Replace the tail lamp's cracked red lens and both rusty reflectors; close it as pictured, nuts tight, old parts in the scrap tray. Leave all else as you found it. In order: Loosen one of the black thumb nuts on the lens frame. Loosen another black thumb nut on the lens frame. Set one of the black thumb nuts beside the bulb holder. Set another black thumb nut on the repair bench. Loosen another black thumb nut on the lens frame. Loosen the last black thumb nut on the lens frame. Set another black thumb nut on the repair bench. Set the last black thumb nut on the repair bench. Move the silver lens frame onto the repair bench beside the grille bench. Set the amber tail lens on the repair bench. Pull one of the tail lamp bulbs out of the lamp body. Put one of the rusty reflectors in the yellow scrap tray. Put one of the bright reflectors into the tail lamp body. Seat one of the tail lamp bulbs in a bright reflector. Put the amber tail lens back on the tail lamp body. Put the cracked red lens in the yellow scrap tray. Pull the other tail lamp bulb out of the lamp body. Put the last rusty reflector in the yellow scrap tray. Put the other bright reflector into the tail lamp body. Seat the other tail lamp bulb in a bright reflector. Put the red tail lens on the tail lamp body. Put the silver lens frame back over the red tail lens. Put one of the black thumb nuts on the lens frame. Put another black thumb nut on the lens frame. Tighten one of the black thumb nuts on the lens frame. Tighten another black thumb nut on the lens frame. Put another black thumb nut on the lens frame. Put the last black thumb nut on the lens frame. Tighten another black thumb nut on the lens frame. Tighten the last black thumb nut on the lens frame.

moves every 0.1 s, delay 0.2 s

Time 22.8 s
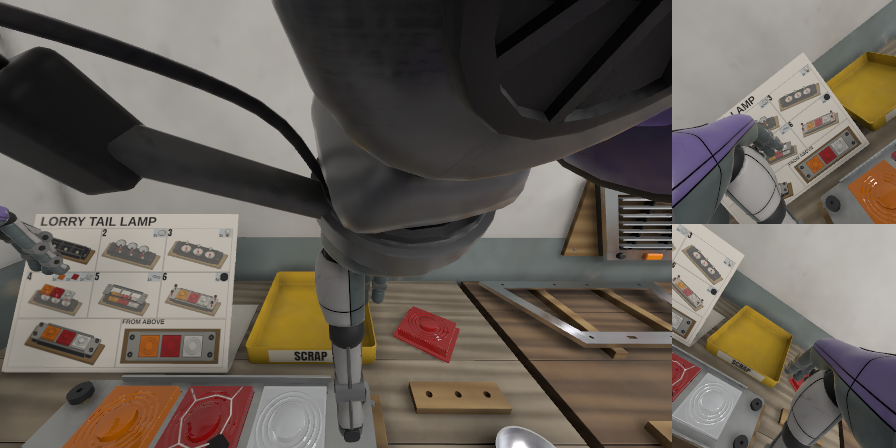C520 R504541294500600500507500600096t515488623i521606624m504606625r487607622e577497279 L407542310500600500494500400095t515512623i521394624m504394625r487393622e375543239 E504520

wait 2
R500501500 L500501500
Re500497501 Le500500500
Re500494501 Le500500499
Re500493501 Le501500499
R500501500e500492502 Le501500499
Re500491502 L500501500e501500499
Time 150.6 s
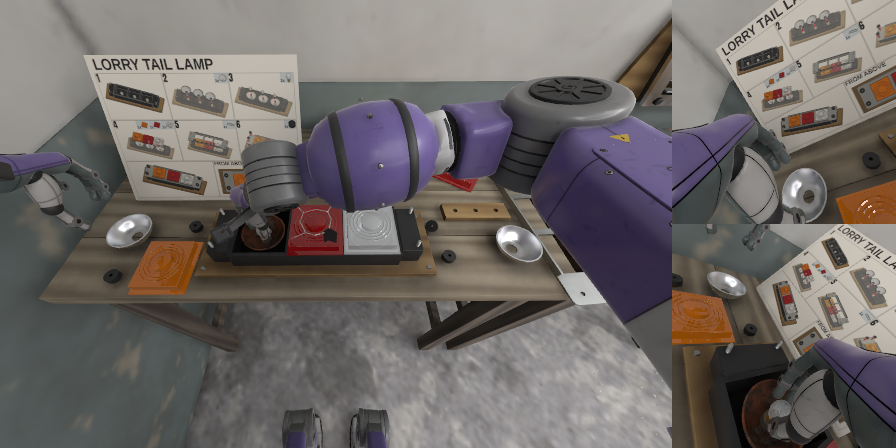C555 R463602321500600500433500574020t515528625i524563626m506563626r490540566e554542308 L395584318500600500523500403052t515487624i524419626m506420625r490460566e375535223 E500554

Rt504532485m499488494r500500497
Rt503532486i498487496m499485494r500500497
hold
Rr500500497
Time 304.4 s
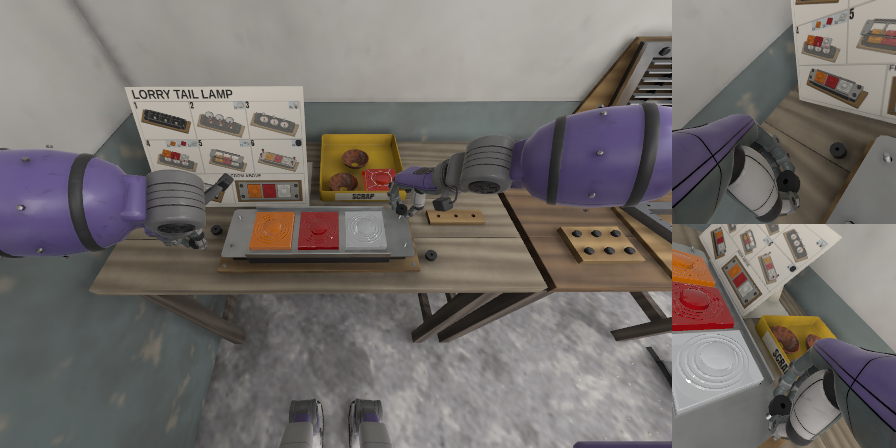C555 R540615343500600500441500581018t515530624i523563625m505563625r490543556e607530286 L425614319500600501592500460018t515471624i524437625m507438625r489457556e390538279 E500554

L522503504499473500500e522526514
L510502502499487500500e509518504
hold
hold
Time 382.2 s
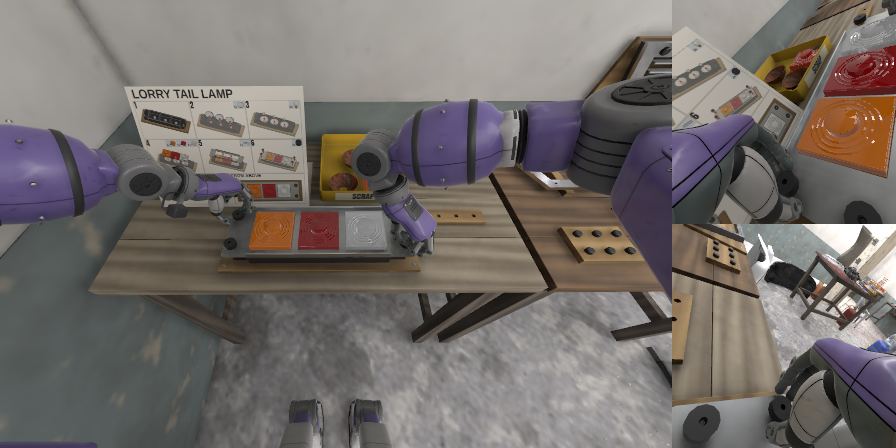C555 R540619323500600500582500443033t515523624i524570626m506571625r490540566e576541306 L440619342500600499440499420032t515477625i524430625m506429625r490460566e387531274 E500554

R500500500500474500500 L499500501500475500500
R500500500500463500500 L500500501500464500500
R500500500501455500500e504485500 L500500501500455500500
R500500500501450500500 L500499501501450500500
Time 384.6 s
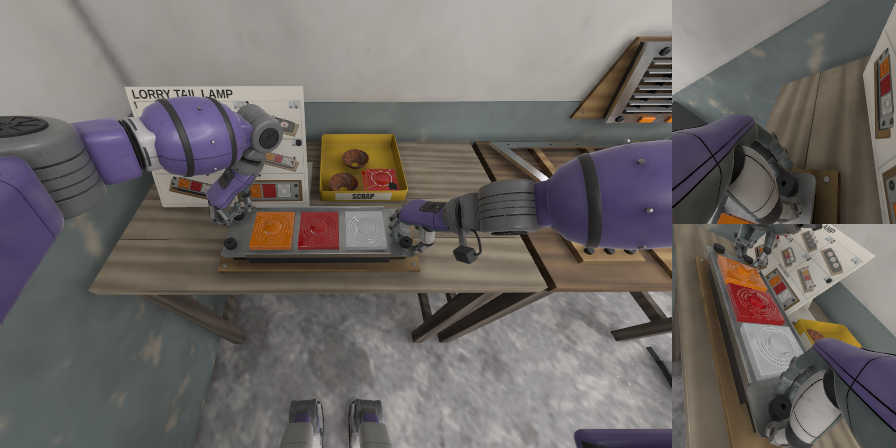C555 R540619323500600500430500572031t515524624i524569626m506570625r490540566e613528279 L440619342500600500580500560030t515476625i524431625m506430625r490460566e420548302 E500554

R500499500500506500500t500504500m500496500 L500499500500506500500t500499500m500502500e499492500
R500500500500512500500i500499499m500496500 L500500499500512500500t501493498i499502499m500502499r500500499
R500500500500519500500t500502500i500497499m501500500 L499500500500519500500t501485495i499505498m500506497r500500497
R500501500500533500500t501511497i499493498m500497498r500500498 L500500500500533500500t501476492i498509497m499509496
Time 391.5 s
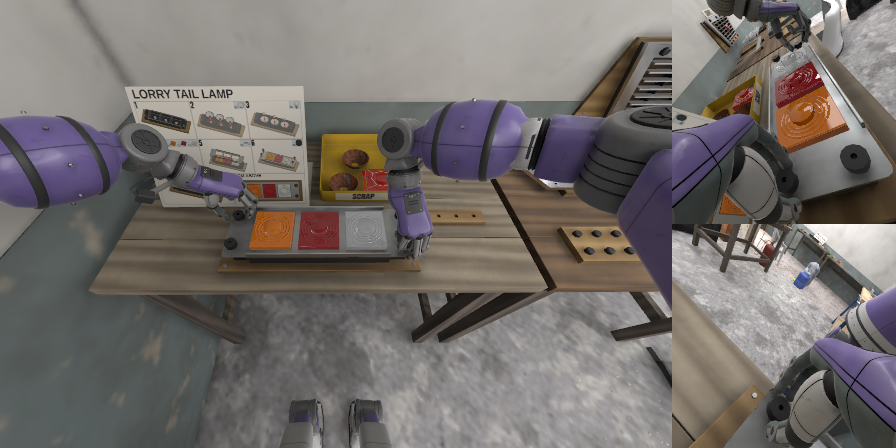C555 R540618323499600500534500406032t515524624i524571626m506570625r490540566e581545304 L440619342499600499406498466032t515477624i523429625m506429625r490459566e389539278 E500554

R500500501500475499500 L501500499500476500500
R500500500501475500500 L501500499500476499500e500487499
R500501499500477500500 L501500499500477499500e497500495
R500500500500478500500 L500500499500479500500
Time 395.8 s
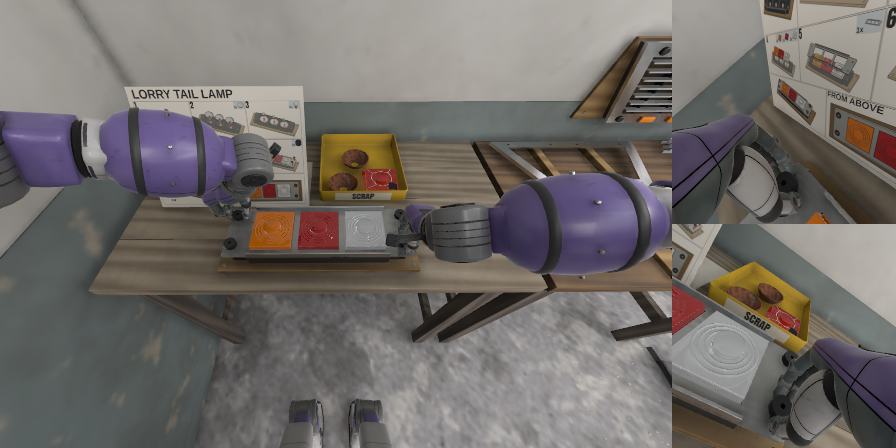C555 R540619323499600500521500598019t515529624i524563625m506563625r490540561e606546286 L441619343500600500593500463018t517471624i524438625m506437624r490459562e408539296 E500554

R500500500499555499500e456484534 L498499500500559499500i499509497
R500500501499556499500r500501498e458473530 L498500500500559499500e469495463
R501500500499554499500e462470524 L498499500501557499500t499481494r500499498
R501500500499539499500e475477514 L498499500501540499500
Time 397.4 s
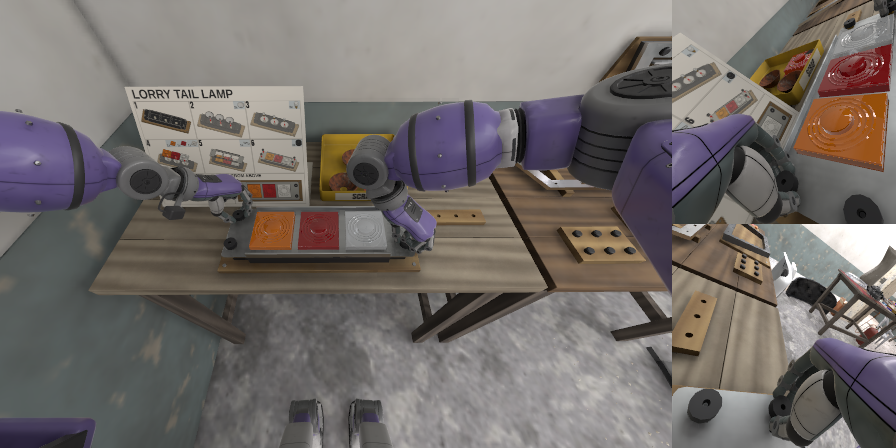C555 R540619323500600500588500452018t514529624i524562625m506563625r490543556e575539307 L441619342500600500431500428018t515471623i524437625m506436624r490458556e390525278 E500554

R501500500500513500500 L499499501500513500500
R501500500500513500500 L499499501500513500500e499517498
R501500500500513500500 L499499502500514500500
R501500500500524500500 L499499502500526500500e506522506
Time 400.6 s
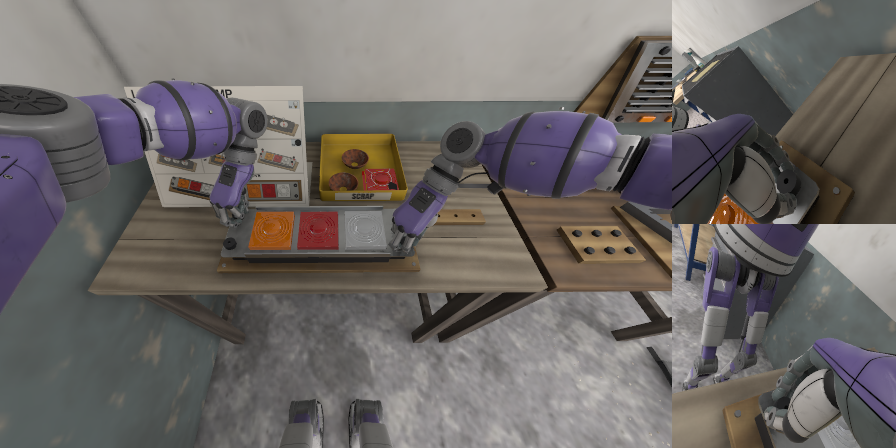C554 R541619323500600500425500434012t523535623i524559624m505565625r490543556e601545291 L441619342500600500539500592017t511470623i523436625m506439624r489457555e424543305 E500554

R497499504501494500500t501500500m500501500 L497499501500496500500t500501500i500499500m500499500
R498500503501494500500t500499500i500502500m500502500 L497499501500495501500t499501500i499499500m500498500
R498499502500495500500t499499500i500501500m500502500 L498500501501491501500t499501500i500498500m500498500
Rt499498500i500502500m500503500 L499501501500485500500t500502500i500497500m500498500
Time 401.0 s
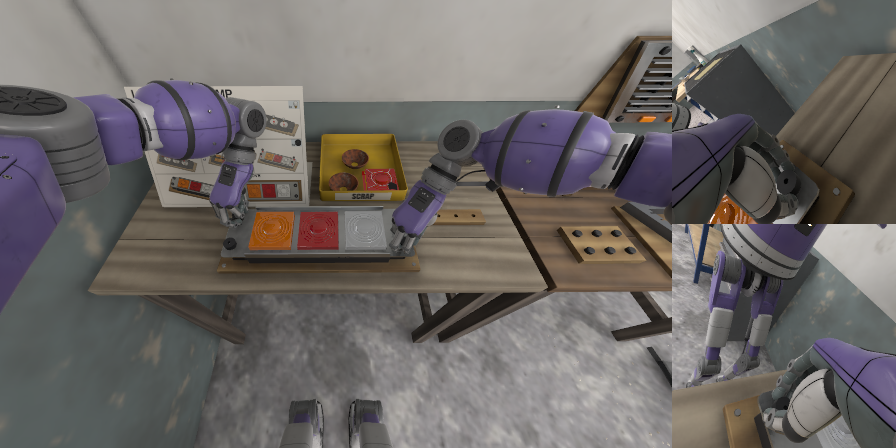C554 R540619323500600500428500430016t525533623i524561625m506566626r490543556e599545292 L441619342500600500536500593021t512472624i523435626m506438624r489457555e424543305 E500554

R499496502t495491500i500509500m500506500r500499504 L499501500500474500500t501504500i500496500m500497500
R499493501t491489501i499511500m500504500r500499505 L500500500500461500500t501503500m500498499e492504496
R499486500t490489501i499510500r500499505 L500500500500454500500t501501500m500498499r500500501
R500476500t494495501i499503501r500499505e504485499 L500500500500452500500t502500500m500497500r500502505
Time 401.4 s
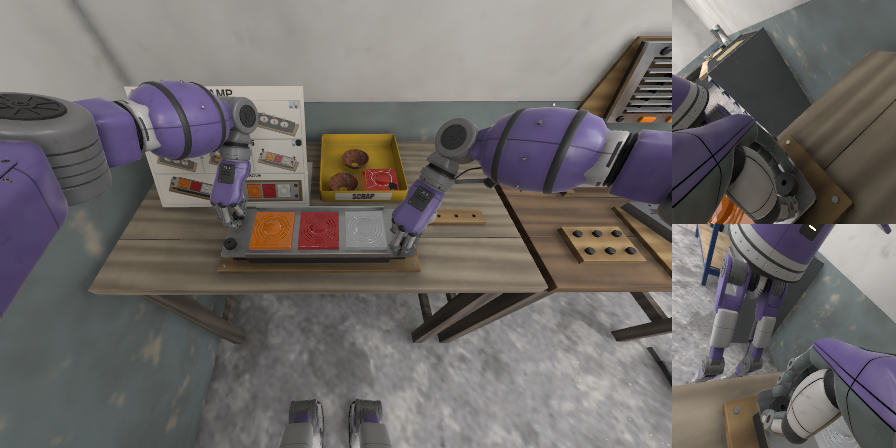C555 R540618323500600499431500428020t525531623i525564625m506569626r490543556e599545293 L440619342500600500519500598025t511474624i523432625m506435625r489457555e424545304 E500554

R503470500500493500500t498499500r500499505 L499500500500451499500i501499500m500497501r500501505
R506470501500481500500i500498500 L500499500500450499500t502501501r500501505e464498479
R508478503500472500500t500501500 L500500500500450499500r501501505
R510488504500466500500 L500500500500451500500m500499501r501501505
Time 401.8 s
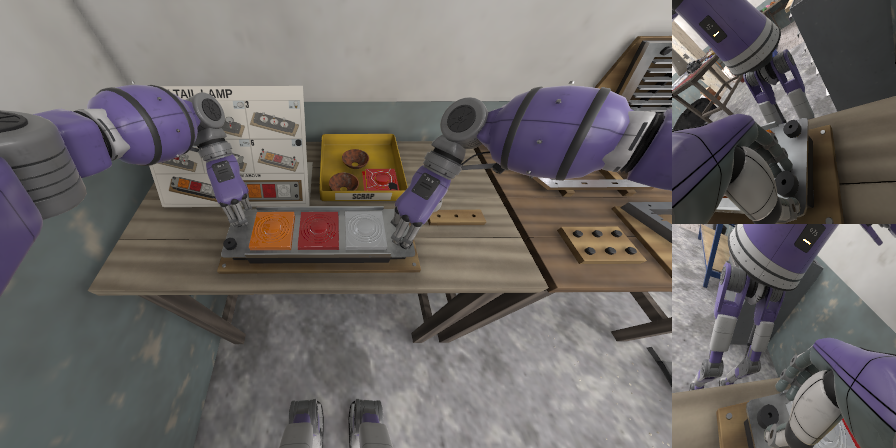C555 R540609323500600500434500425038t515520624i524573626m506572626r490541564e600539293 L440619342499600500445500584030t513476624i523430625m506431624r489458559e414546299 E500554

R512495504500463499500 L500500500500450500500t501500500r501501504e460494466
R511496504500463499500 L500498500501452499500r500501502
R511496504500462499500 L500499499501451499500
R511496504500463499500e486489509 L500500499501452500500e475487470
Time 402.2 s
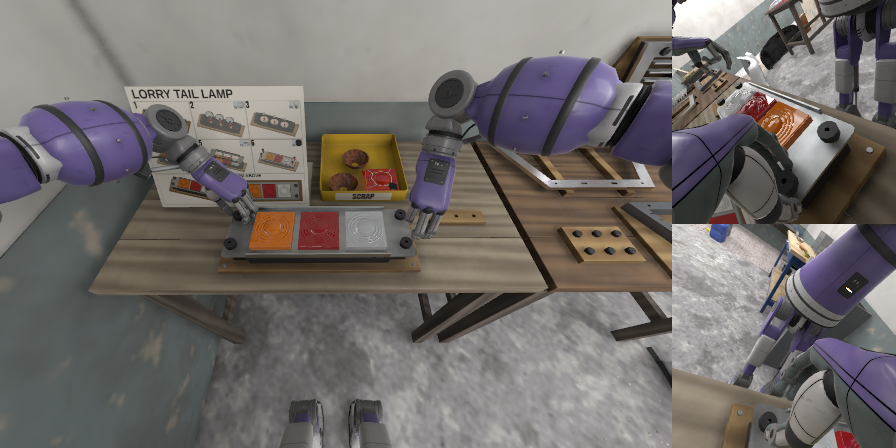C555 R544603324499600500470500405036t515521624i524572625m506572626r490541566e594536298 L440619342499600499405499533032t514477624i523429625m506430625r490459565e398544287 E500554

R511496504500464499500e486477508 L501499500501462499500
R512495504500463500500e489474506 L501499500501480499500
R511496504500464500500e492478503 L501500499
R511496504500463499500e495480501
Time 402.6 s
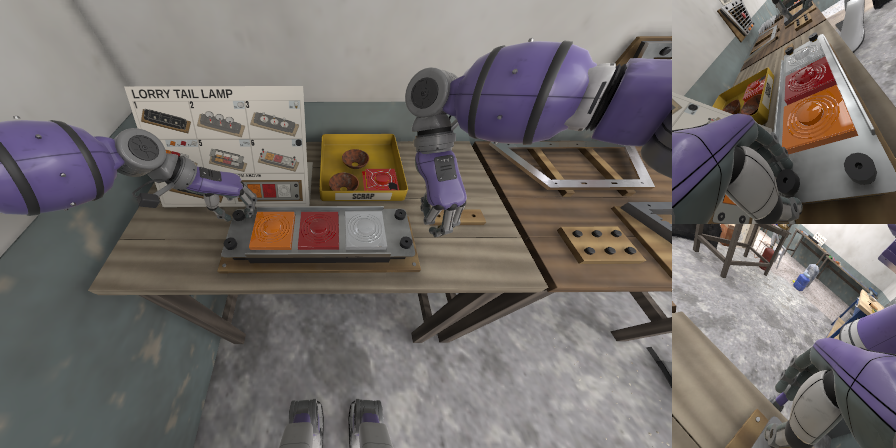C555 R549601326500600500525500403036t515521624i524572625m506572626r490541566e588531302 L440619342499600499407499463032t515477624i523429625m506429626r490460566e388539275 E500554

R511494504500463499500e500483498
R512496503500463499500e505488495
R512495503500464500500
R511495504500464500500
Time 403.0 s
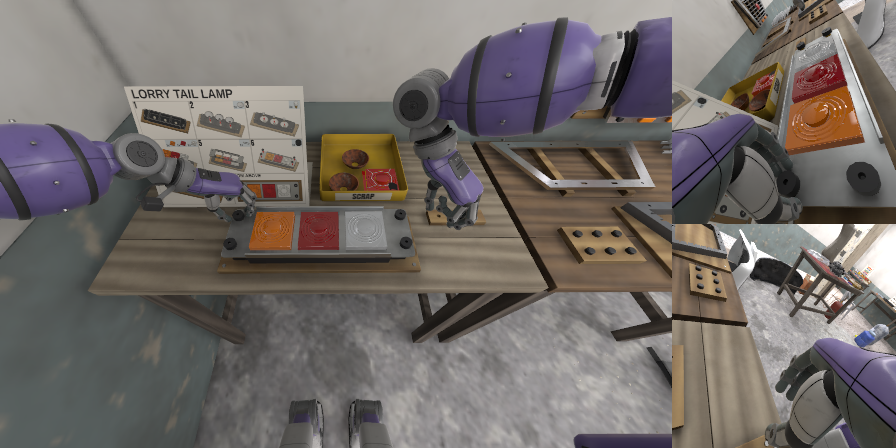C555 R555598328500600500577500437036t515521624i524572625m506572626r490541566e586522302 L440619342500600500411499454032t515477624i523429625m506429626r490460566e387539275 E500554

R511496504500463500500
R511495504500463500500
R510496503500467500500
R508497502500474499500
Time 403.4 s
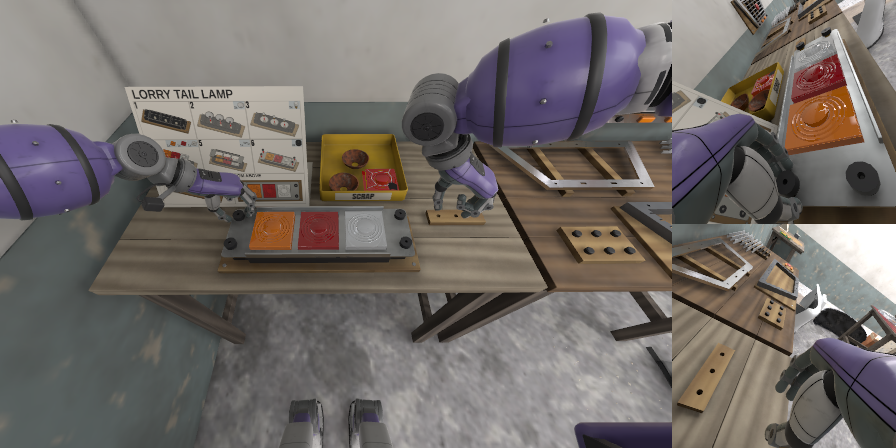C555 R560597330500600500599500487036t515521624i524572625m506572626r490541566e591518298 L440619342500600500411500454032t515477624i523429625m506429626r490460566e387539275 E500554

R505498501501483500500
R502499501500492500500
hold
R500500500
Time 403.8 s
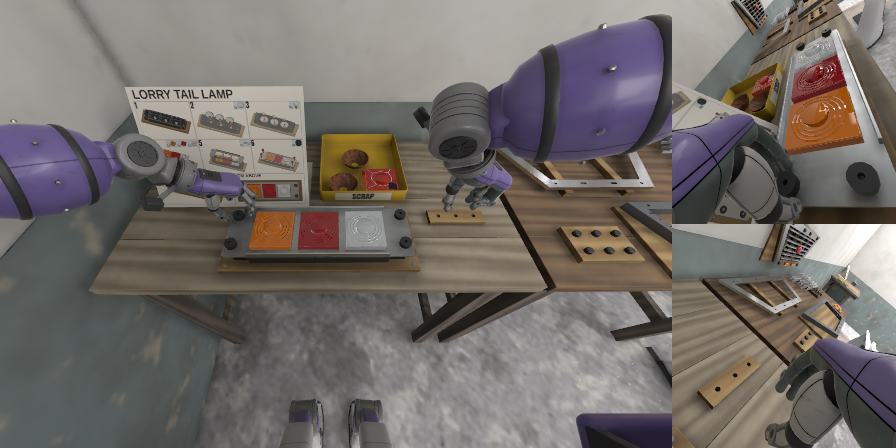C555 R563595331500600500596500527036t515521624i524572625m506572626r490541566e598516292 L440619342500600500411500454032t515477624i523429625m506429626r490460566e387539275 E500554

hold
L500500500t500495500i500505500m500506500
L500500500500501499500
L500500500500503499500i500505500m500506500
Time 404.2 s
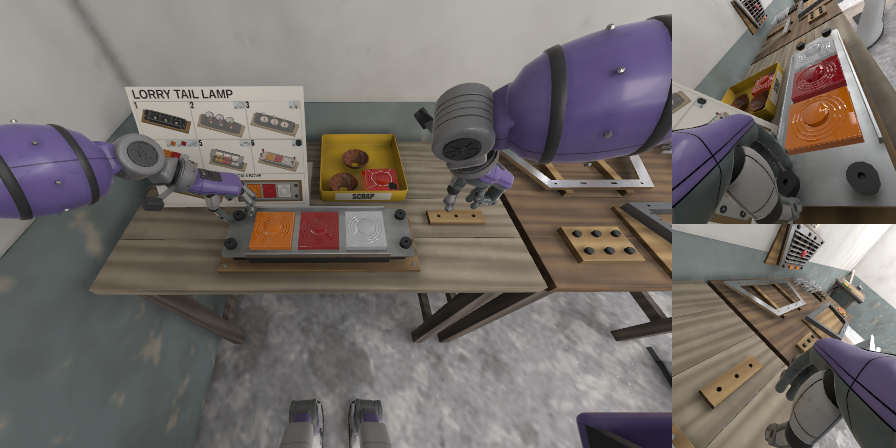C555 R563595331500600500596500528036t515521624i524572625m506572626r490541566e598516292 L440619342500600500411500454032t515477624i523429625m506430626r490460566e387539275 E500554

L500500500500505500500t500496500i500505500m500504500
L500500500500509500500t500501500i500502500m500501500
L500500500500514500500t500493498i500504499m500504498r500500499
L500501500500525501500t501484495i499507497m500507496r500500497
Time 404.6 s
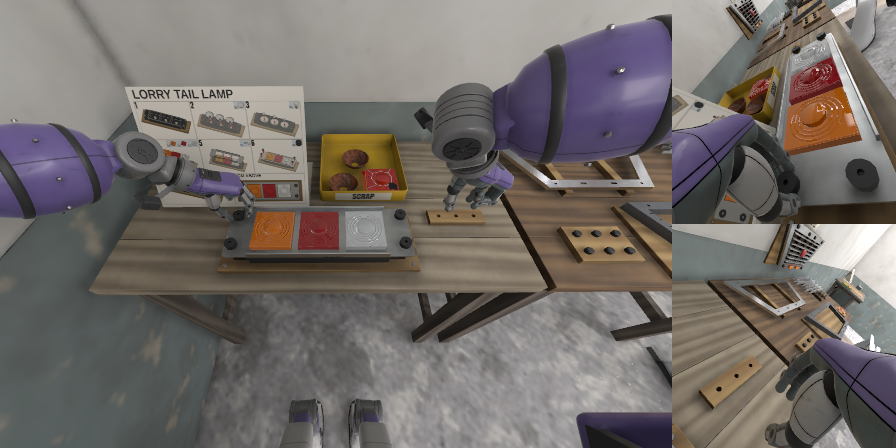C555 R563595331500600500596500528036t515521624i524572625m506572626r490541566e598516292 L441619342500600500409500459021t515472625i524435626m506436626r490460566e388540275 E500554

L500501500500540501500t501477492i499510496m500510495
L500500499500540500500t500485496i499508498m500506498r500500497e523507527
L500500498500523499500t497487496r500500497
L500499498t495485495i498509497
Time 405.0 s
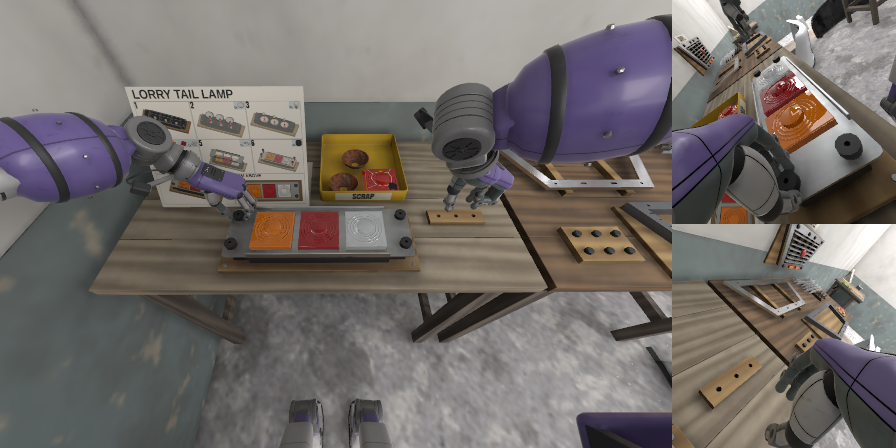C555 R563595331500600500596500528036t515521624i524572625m506572626r490541566e599516292 L440619343500600500400500502018t519470624i524435625m506438624r490460563e393544281 E500554

Lt494483494i498511496m500506497r500500497
Lt494481493m500507496r500499497
L500500499500510501500
L500500499500530501500t494481493m501507497r500499498
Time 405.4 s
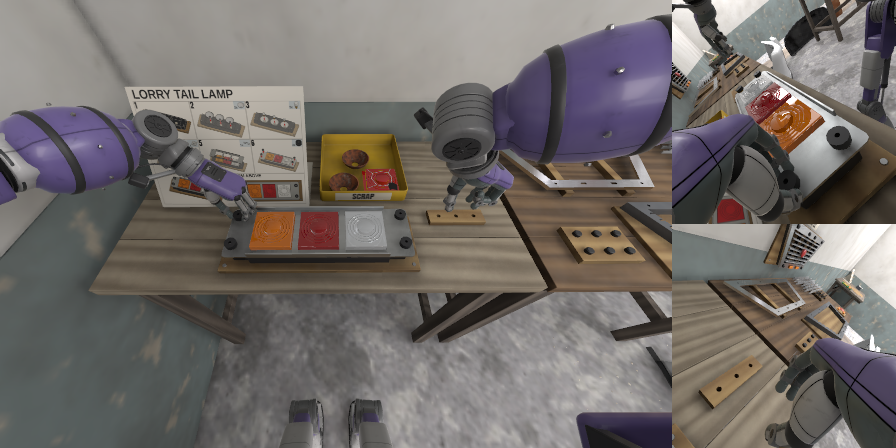C555 R563595331500600500596500528036t515521624i524572625m506572626r490541566e598516292 L440619343501600500401501515017t520470624i523435625m505438625r490460560e396544285 E500554

L500500499500535500500t493482494r500499498
L500500499499521500500
Lt489482493i499512496r500499499
Lt487481493m501505498r500499499
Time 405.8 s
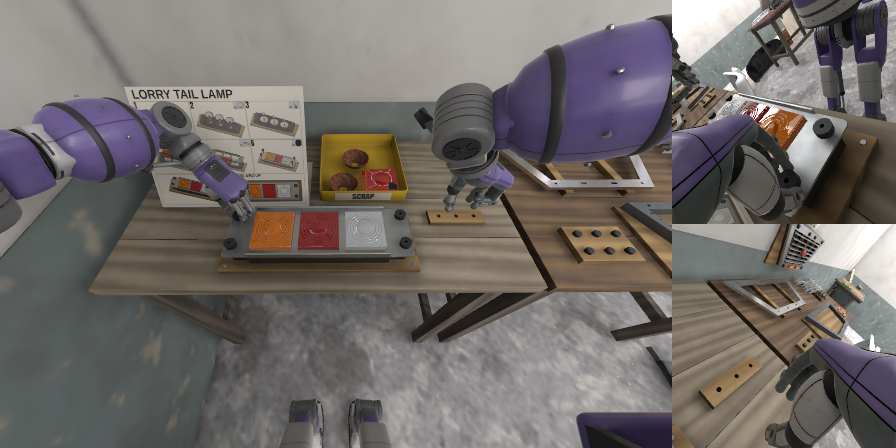C555 R563595331500600499596500528036t515521624i524572625m506572626r490541566e598516292 L441619343501600500412501548016t523469623i523435625m505440624r490458557e403546291 E500554

L499500497500501501500
Lt485481493i500512497
hold
L499500498500510501500
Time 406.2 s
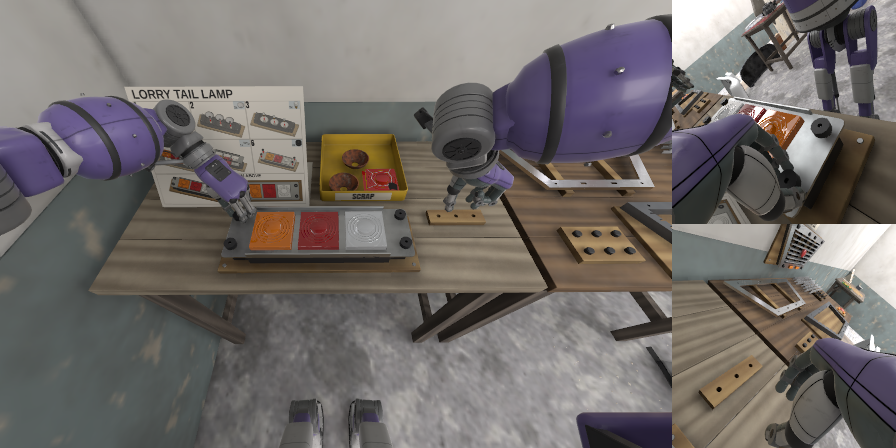C555 R563595331500600500596500528036t515521624i524572625m506572626r490541566e598516292 L441619343501600500413500550017t523469624i523435625m506440624r490457556e404546292 E500554

L499500498500530501500e523499518
L499501497500537501500
L497500497499522501500t499484494i498512496m501503499
Lt506490497i498512496
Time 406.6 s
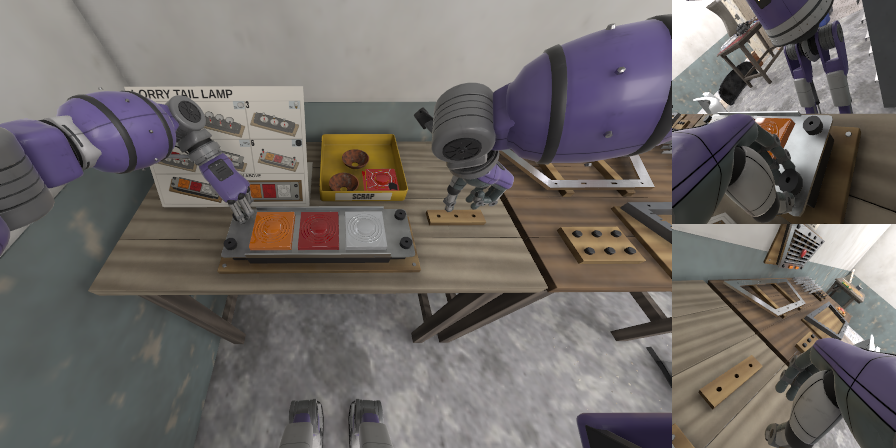C555 R563595331500600499596500528036t515521624i524572625m506572626r490541566e598516292 L442619343501600500430500571011t507466622i525435625m506442623r490457556e409546296 E500554

Lt512489497m499505498
Li498511497m499505498
L494500498500498502500t512490498i498509498m500503499r500500501
L493500498500495501500t511500501i499503499m500495501r500501504
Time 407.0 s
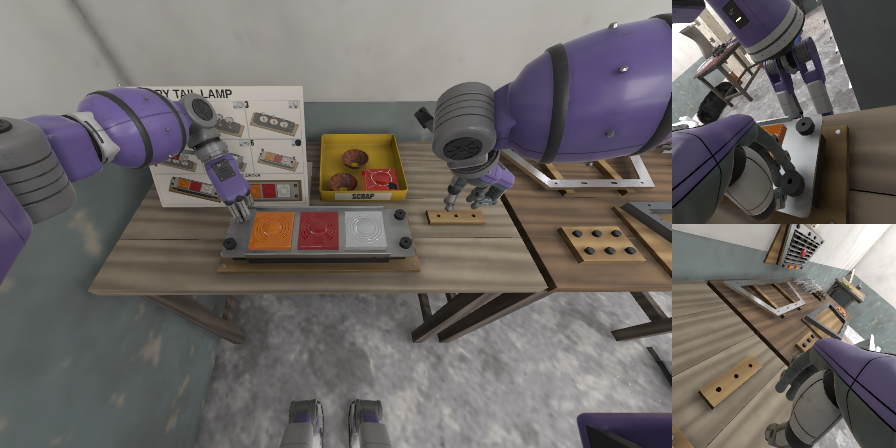C555 R563595331500600500596500528036t515521624i524572625m506572626r490541566e598516292 L442619343501600500439501579004t504461620i524437625m506445623r490457556e413547299 E500554

L493500498500493501500t510512503i500494500m500486502r500502508
L493501498500493501500t509517503i500491500m500484502r500501507
L494501498501494501500t511518503i500491500r500501506
L497499499501497501500t509512502i500495500
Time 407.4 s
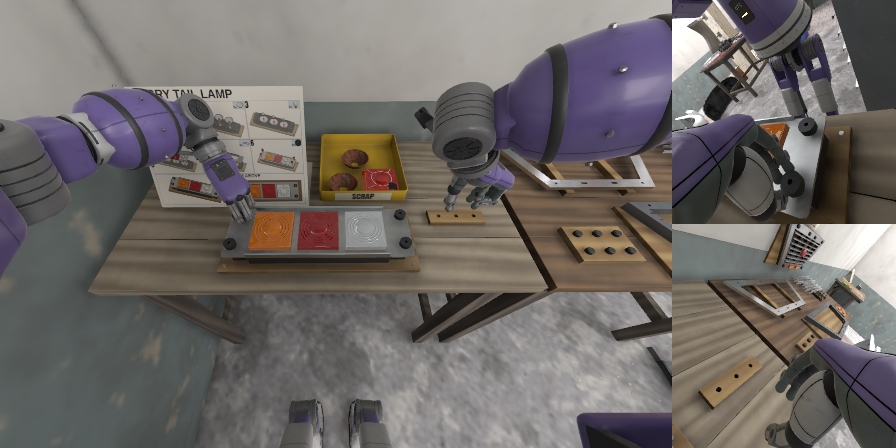C555 R563595331500600500596500528036t515521624i524572625m506572626r490541566e598516292 L441618342501600499434501575017t506467622i524434625m506436624r490459561e412547298 E500554

L499496501t503504501r500501502
L500494501t500499500
L500488500
L500478500e495486499
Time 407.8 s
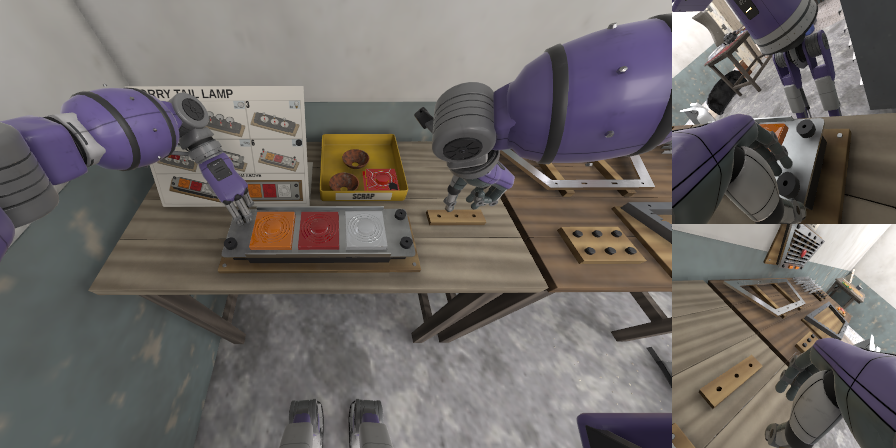C555 R563595331500600500596500528036t515521624i524572625m506572626r490541566e599516292 L440618342500600500431500572038t517482625i524427625m506428625r490460566e410546297 E500554

L496471498500496500500t499499500e488482494
L489469494500486500500e476483484
L483473490499477500500e467486474
L477480488500470500500e462489465
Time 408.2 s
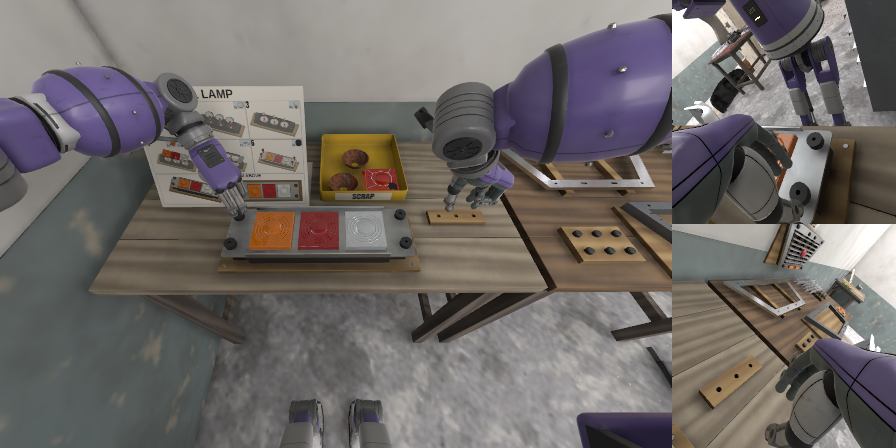C555 R563595331500600500596500528036t515521624i524572625m506572626r490541566e598516292 L439608342500600500428499569036t515479624i524427625m506428625r490460566e407541295 E500554

L475488486500466499500e462493460
L474489486500464499500e464493455
L474490486499465499500e469494454
L475490487500466500500
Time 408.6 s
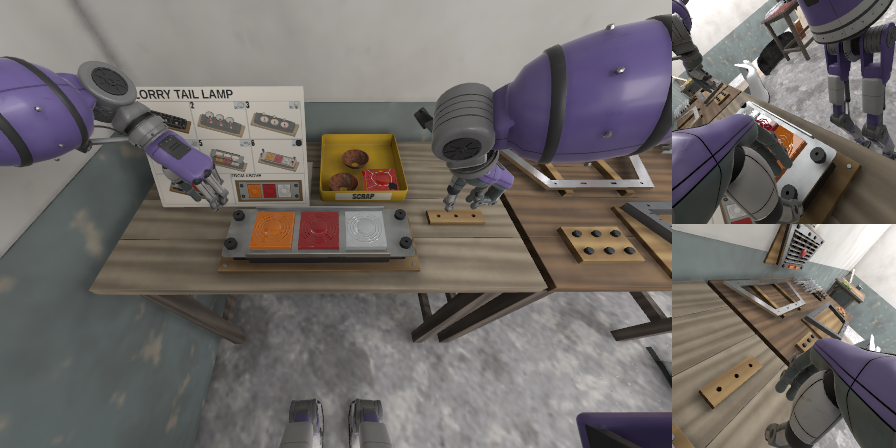C555 R563595331500600500596500528036t515521624i524572625m506572626r490541566e599516292 L431600337499600501407499536036t515479624i524427625m506428625r490460566e392536281 E500554

L477491487500469500500
L482492490500476499500
L489495494500485499500
L495498498500493500500
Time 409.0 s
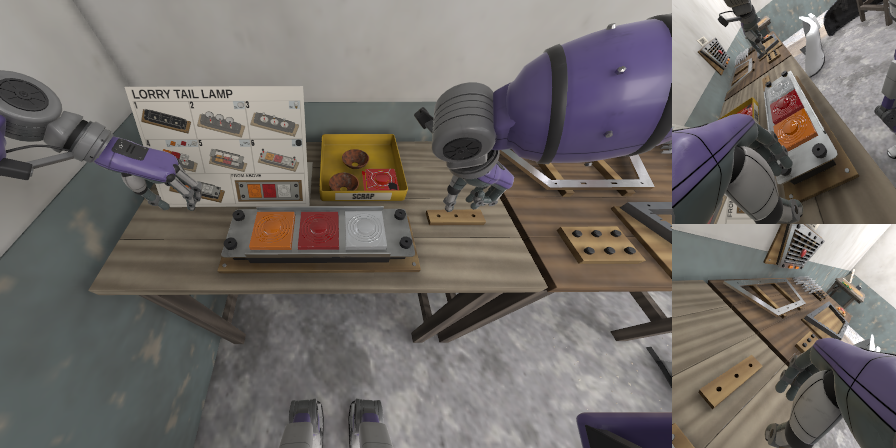C555 R563595331500600500596500528036t515521624i524572625m506572626r490541566e599516292 L419596331500600500402500481036t515479624i524427625m506428625r490460566e380534262 E500554

hold
hold
hold
hold
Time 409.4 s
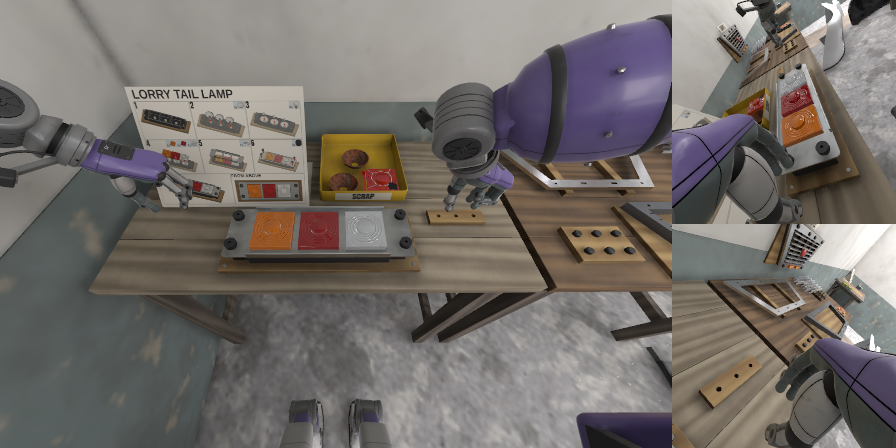C555 R563595331500600500596500528036t515521624i524572625m506572626r490541566e598516292 L417595330500600500404500472036t515479624i524427625m506428625r490460566e378533256 E500554

hold
hold
hold
hold
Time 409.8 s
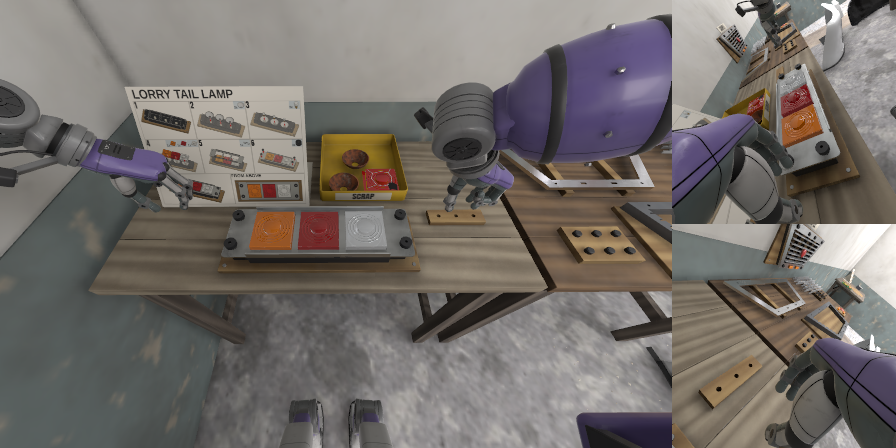C555 R563595331500600500596500528036t515521624i524572625m506572626r490541566e598516292 L417595330500600500404500472036t515479624i524427625m506428625r490460566e378533256 E500554

hold
hold
hold
hold
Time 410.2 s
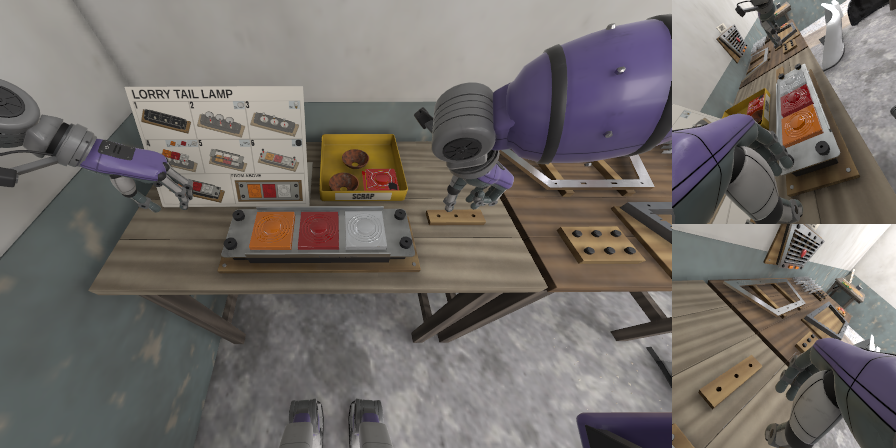C555 R563595331500600500596500528036t515521624i524572625m506572626r490541566e598516292 L417595330500600500404500472036t515479624i524427625m506428625r490460566e378533256 E500554

done
